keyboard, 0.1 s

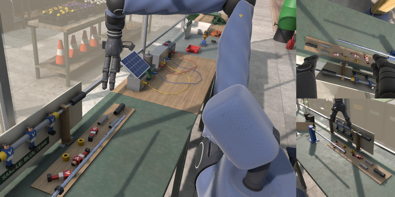R -104 514 1113, 0 100 0, -12 0 -99, 152, tips 0 -92 177, 15 90 178, -15 90 178. Base. Camera 1739, 5 48 88, 100 -10 0

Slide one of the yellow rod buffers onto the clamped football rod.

> s1 B -3 16 1.0
